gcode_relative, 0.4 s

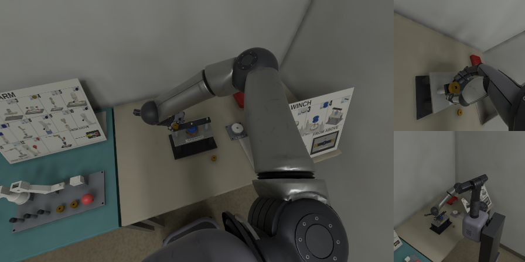R 510 -110 170, -3 2 -100, 54 -84 -4, 35, tips 12 15 104, 20 63 105, 6 63 105, -8 34 50. Base. Head -24 57. Camera 115 -29 742, 49 -22 -84, -41 -91 0

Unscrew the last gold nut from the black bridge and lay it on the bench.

G91 G1 X-0.8 Y0.4 Z0.2 A-1.5 B0.1 C-47.1 S37.6
M100 (thumb) 0.7 1.0 0.1
M100 (ring) 0.0 0.0 2.4
